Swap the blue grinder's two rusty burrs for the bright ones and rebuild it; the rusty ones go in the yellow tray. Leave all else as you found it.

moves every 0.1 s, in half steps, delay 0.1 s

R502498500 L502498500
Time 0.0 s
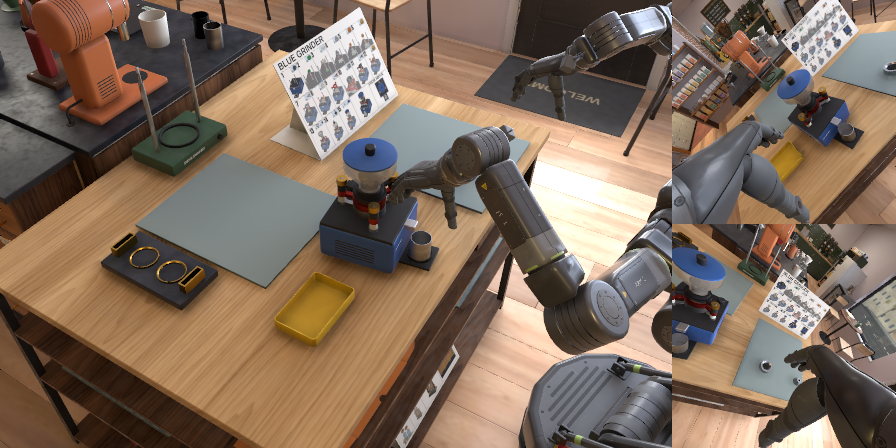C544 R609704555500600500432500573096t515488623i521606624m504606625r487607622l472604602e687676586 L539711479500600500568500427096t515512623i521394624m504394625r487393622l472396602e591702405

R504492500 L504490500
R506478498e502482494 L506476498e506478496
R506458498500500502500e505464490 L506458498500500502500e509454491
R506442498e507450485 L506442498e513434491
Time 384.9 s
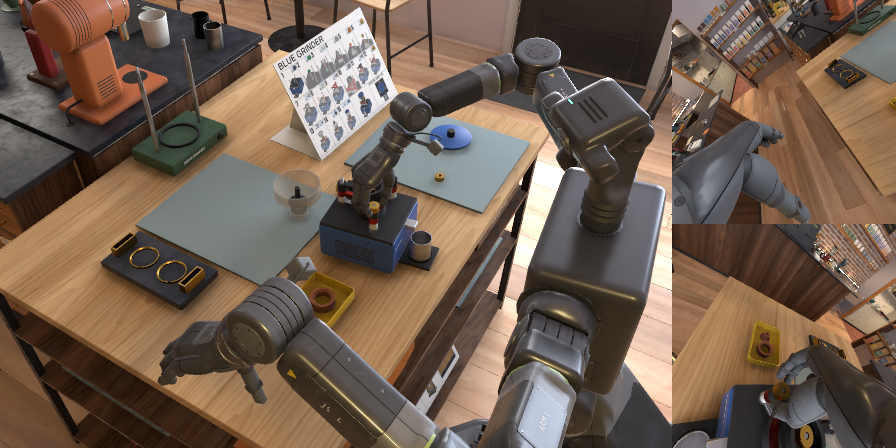C544 R517744520500600500418500442030t515524625i524569625m507569625r490540566l478539559e607687565 L456688371500600500589500454096t515512623i521394624m504394625r487393622l472396602e535672319

R502500502502500500500
hold
hold
Rt500503500i500498500m499497500
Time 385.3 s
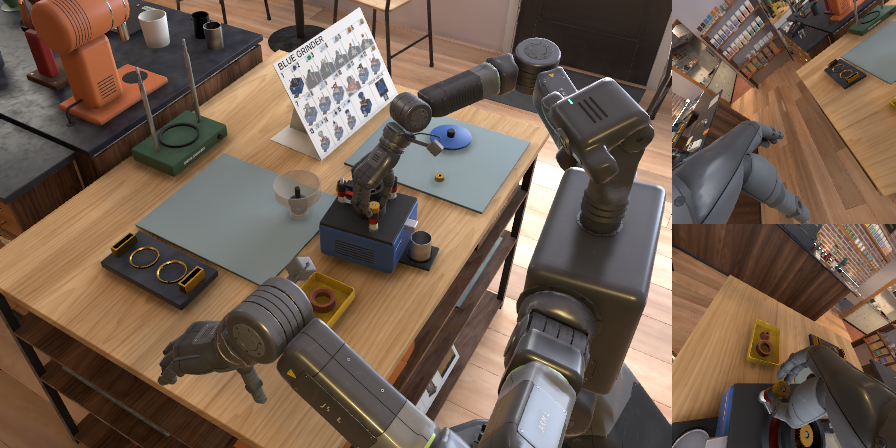C544 R517744520500600500418500442030t515524625i524569625m507569625r490540566l478539559e607686565 L456688371500600500589500454096t515512623i521394624m504394625r487393622l472396602e535672319

R500498502500502500500t500508500i500493500m499492500
Rt500505500i500490500m500494500
R502498500498508500500t500505500i500495500m500494500
R502500500498532500500t500501500i499500500m500498499
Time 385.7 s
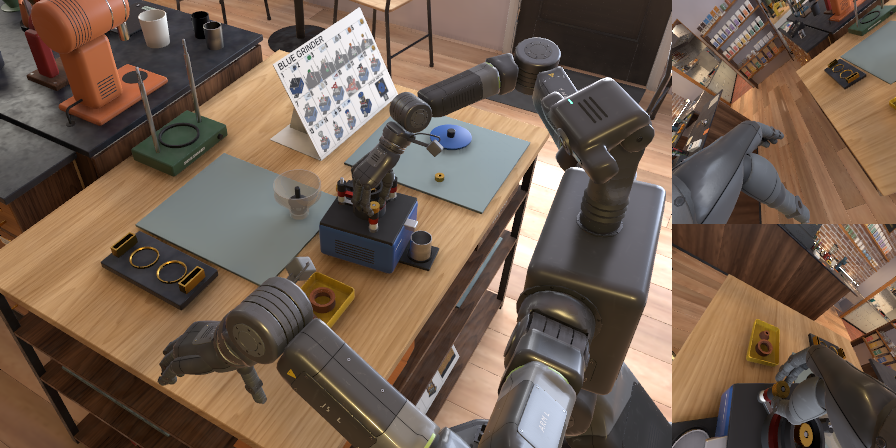C544 R517744520500600500418500443019t515529625i524562626m506564626r490540566l478539559e607686565 L456688371500600500589500454096t515512623i521394624m504394625r487393622l472396602e535672319

R502500502500558500500t501508498i499498499m500496498r500500499l501500499
R504500502500574500500t502515495i499495498m500493496r500500497l501500497e504480496
R502498502500582500500t502516495i499492498m500492497
R502498500500586500500t503516495i499491497m499491496r500500497l501500497
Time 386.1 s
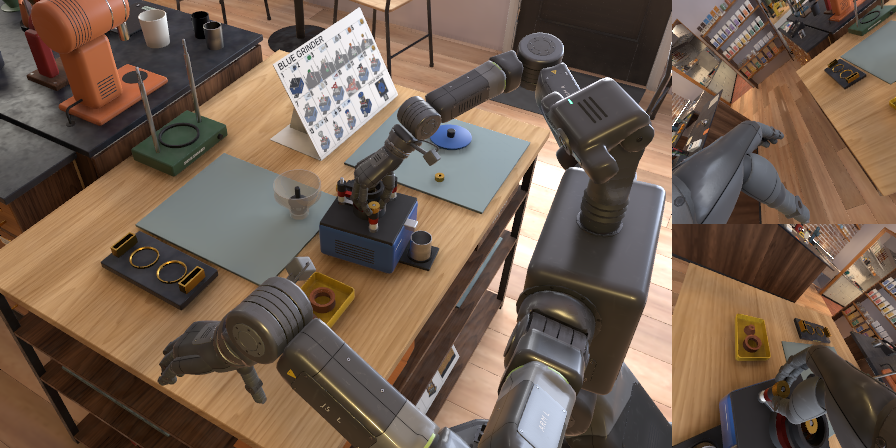C544 R517744520500600500404500472017t514531624i524563625m506564626r490540564l479539558e608683565 L456688371500600500589500454096t515512623i521394624m504394625r487393622l472396602e535672319

R500498500500594500500m499490496r500500497
R500498502500602500500l500500498
R502498502500610500500r500500497l500500498
R502498502502610500500e403474456
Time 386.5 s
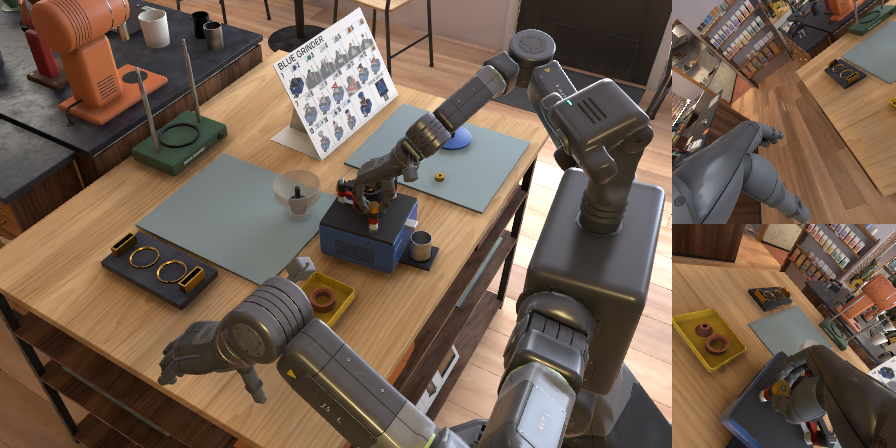C544 R517744520500600499406501534016t515532624i524562625m506563625r490540561l479539555e600680562 L456688371500600500589500454096t515512623i521394624m504394625r487393622l472396602e535672319

R502500504502612500500i498493498r500501497l500501498
R506500506500612498500e404482442
R511500507500614498500
R517502509500614496500t501515495i500497499m498486495r500501499l500501499e422486439
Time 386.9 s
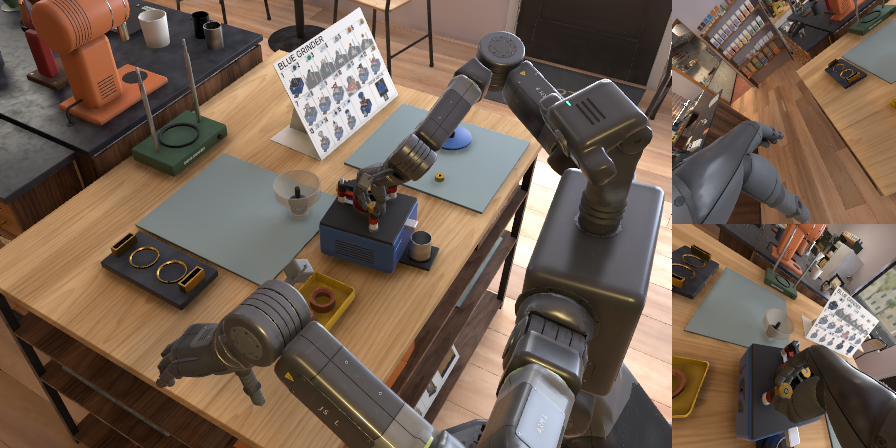C544 R515744519498600500453499588014t515533624i523557624m508567627r490541558l479540553e582676553 L456688371500600500589500454096t515512623i521394624m504394625r487393622l472396602e535672319

R521502509500614494500t500512496e433468432
R526502504497614492500m496486495r500501499l500501499e441456426
R530502502497616492500i500498500m495486495r499501499l500501499e451462431
R534504498495614492500t499506498r499501499e458474439
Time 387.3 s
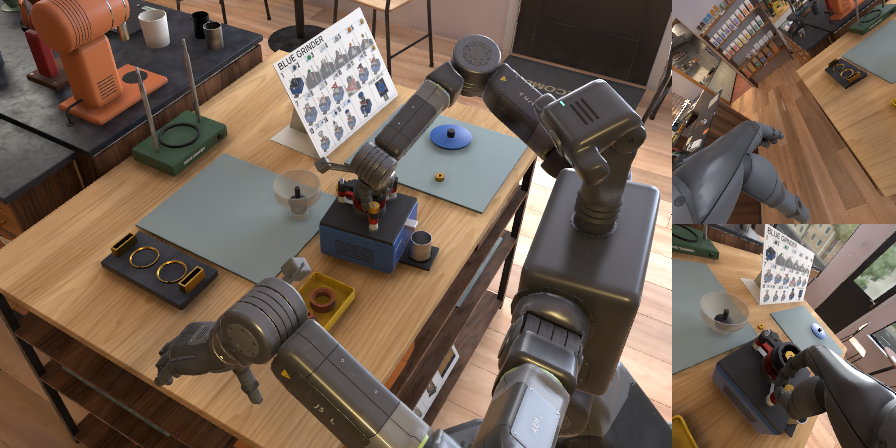C544 R513744520497600501525500597000t517544621i523555623m511563626r490541557l478541552e568670541 L455688371500600500589500454096t515512623i521394624m504394625r487393622l472396602e535672318

R519502489496584496500t494504499i499496499r500501499e467494458
R507502485496542498500i499495498m499493497e480500477
Rt491504498i499494498r500501500e491504493
R503502486496500498500t490503499
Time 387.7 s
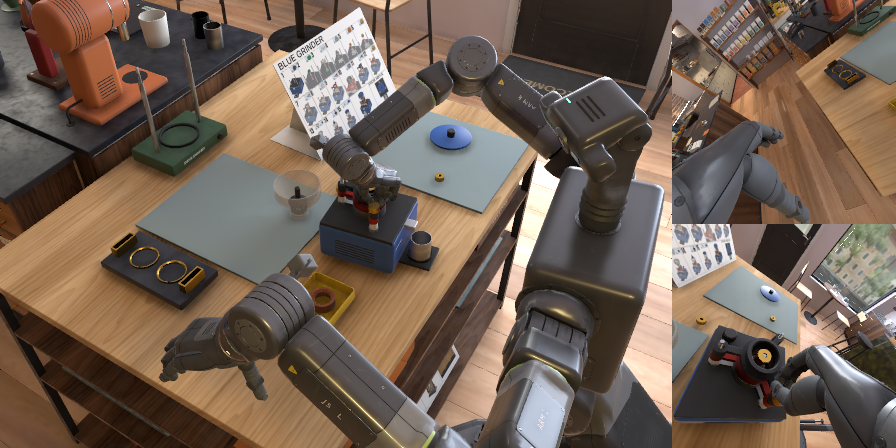C544 R517744522499600502574499568000t527547620i523557624m507557624r490543556l478542551e564667533 L456688372500600500589500454096t515512623i521394624m504394625r487393622l472396602e535673319

Rt490502500
Rt492500501i499495499m499494498
Rt491493502i499500499m500499499r500499502l500499501
R503502486496496500500t489483504i500507500m500507500r500499504l501499504
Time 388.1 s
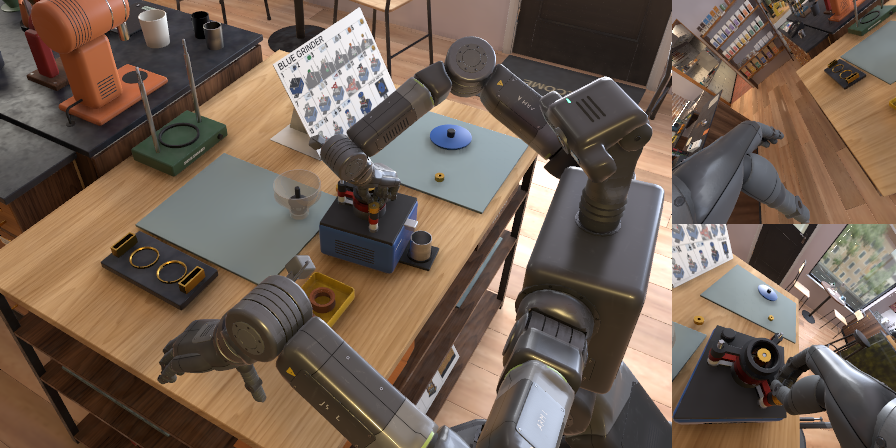C544 R517744522500600502574499567000t527548620i524558625m506558625r490543556l478542551e563667533 L456688372500600500589500454096t515512623i521394624m504394625r487393622l472396602e535673319

Rt489477505i500510501m500511501r500498509l501498508
R503502486496494500500t488475505i500509501m500510501l501498506
R505502488t486477503m500505500
R506502496498484500500t487487500m500501500r500500502l500500501
